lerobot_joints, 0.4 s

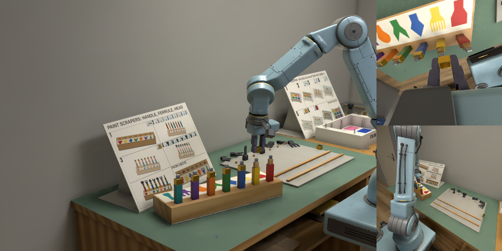R joints -20 20 26 112 -32 57 57, 405 282 1029, 8 -2 -100, -28 -96 0, 20. Torso joints 518. Base. Camera -519 1579 1526, 66 -70 -26, -73 -69 0
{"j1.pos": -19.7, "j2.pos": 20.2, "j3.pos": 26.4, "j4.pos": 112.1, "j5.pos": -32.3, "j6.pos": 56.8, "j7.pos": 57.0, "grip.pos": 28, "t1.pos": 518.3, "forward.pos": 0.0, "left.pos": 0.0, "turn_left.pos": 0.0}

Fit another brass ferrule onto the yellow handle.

{"j1.pos": -21.0, "j2.pos": 21.4, "j3.pos": 26.2, "j4.pos": 112.3, "j5.pos": -32.7, "j6.pos": 55.2, "j7.pos": 59.1, "grip.pos": 0, "t1.pos": 518.3, "forward.pos": 0.1, "left.pos": 0.2, "turn_left.pos": 0.0}
